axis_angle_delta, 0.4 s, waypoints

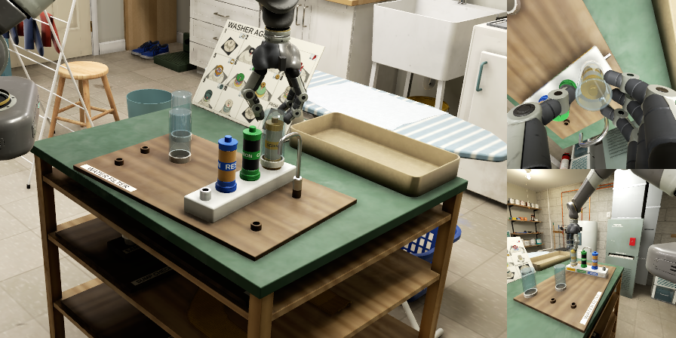R 702 185 198, 3 1 -100, 100 -1 3, 52, tips 0 -35 175, 30 27 176, 0 40 178, -30 27 177. Base. Camera 280 -1326 754, 22 88 -41, 97 -22 5

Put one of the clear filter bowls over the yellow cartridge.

position: 0.3 0.2 -0.1; rotation: 0.00 0.00 -1.00 49.8; gripper: 3.7; thumb: 0.0 1.7 -0.5; index: 0.0 -0.2 0.0; middle: 0.0 -2.1 -0.4; ring: 0.0 -0.4 -0.1
base: 0.0 0.0 0.0
